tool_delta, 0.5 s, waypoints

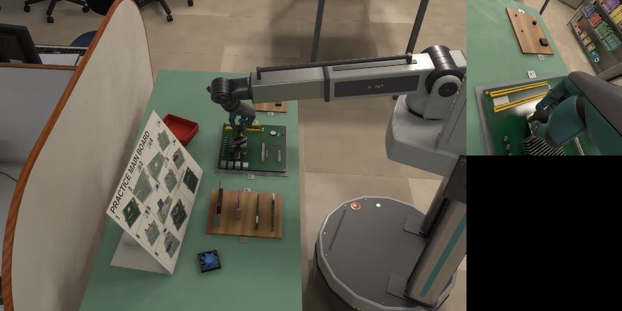R 21 1160 1305, -10 99 -6, 83 12 54, 16, tips 16 30 122, 23 60 122, 5 61 122, -8 29 65, -17 31 56. Base. Camera 1228, 0 71 71, 100 0 0

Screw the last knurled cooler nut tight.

R499501500499506551485t500525490i498488497m501488495r500500498l501500501
